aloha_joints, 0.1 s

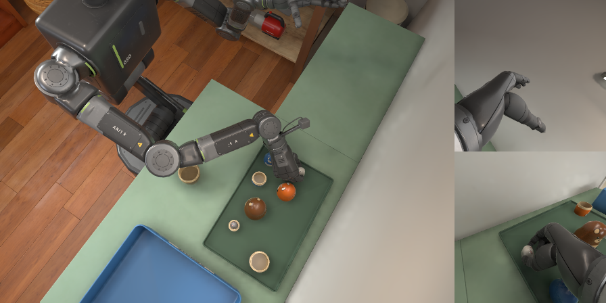R joints 73 7 -71 63 17 -79 121, 701 -38 31, 44 30 -85, 56 -83 0, 11, tips 15 29 125, 15 66 125, 7 43 74, -10 40 65, -22 39 59. L joints 42 21 -8 130 -2 -58 105, 543 212 409, 79 -59 17, -53 -80 -28, 96, tips 15 12 123, 21 -106 124, 4 -106 125, -13 -107 122, -28 -104 102. Torso joints 241. Base. Camera 620 -380 986, -16 28 -95, 87 49 0
[0.730, 0.365, -0.134, 2.268, -0.029, -1.007, 1.839, 1.00, 0.015, 0.012, 0.123, 0.021, -0.106, 0.124, 0.004, -0.106, 0.125, -0.013, -0.107, 0.122, -0.028, -0.104, 0.102, 1.272, 0.115, -1.231, 1.091, 0.302, -1.387, 2.116, 0.11, 0.015, 0.029, 0.125, 0.015, 0.066, 0.125, 0.007, 0.043, 0.074, -0.010, 0.040, 0.065, -0.022, 0.039, 0.059, 0.241, 0.000, 0.000, 0.000]

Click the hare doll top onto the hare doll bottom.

[0.730, 0.365, -0.134, 2.268, -0.029, -1.007, 1.839, 1.00, 0.015, 0.012, 0.123, 0.021, -0.106, 0.124, 0.004, -0.106, 0.125, -0.013, -0.107, 0.122, -0.028, -0.104, 0.102, 1.271, 0.115, -1.231, 1.091, 0.302, -1.387, 2.116, 0.00, 0.017, 0.047, 0.118, 0.018, 0.047, 0.118, 0.007, 0.043, 0.071, -0.010, 0.040, 0.063, -0.020, 0.039, 0.057, 0.241, 0.000, 0.000, 0.000]
